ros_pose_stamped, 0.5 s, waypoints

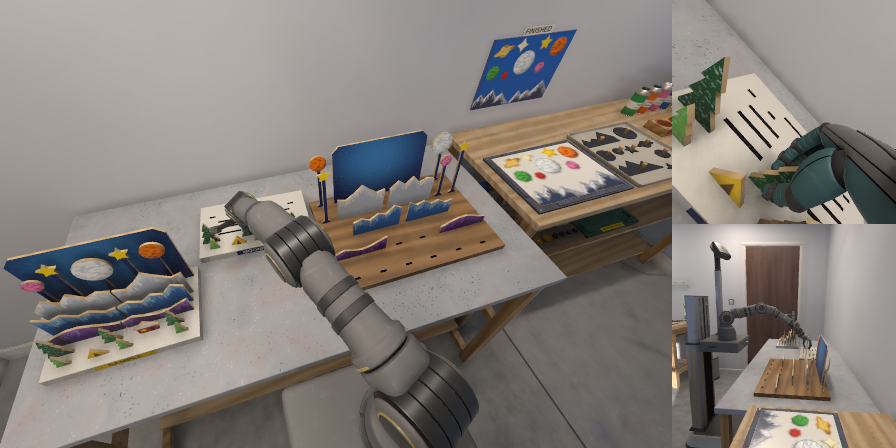R 665 209 56, 1 3 -100, 100 1 1, 13, tips 13 26 105, 18 52 105, 3 52 105. Base. Head -18 49. Camera 14 135 760, 62 -20 -75, -31 -95 0
pose: {position: {x: 0.6650, y: 0.2088, z: 0.0560}, orientation: {x: -0.703, y: -0.711, z: -0.012, w: 0.007}}
gripper: {position: 0.0128}
thumb: {thumb_x: 0.0128, thumb_y: 0.0264, thumb_z: 0.1048}
index: {index_x: 0.0178, index_y: 0.0520, index_z: 0.1054}
middle: {middle_x: 0.0032, middle_y: 0.0516, middle_z: 0.1054}
base: {forward: 0.0000, left: 0.0000, turn_left: 0.000}
head: {pan: -0.314, tilt: 0.855}

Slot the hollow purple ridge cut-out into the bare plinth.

pose: {position: {x: 0.6651, y: 0.2093, z: 0.0753}, orientation: {x: -0.703, y: -0.711, z: -0.012, w: 0.007}}
gripper: {position: 0.0172}
thumb: {thumb_x: 0.0128, thumb_y: 0.0238, thumb_z: 0.1048}
index: {index_x: 0.0178, index_y: 0.0543, index_z: 0.1055}
middle: {middle_x: 0.0032, middle_y: 0.0539, middle_z: 0.1055}
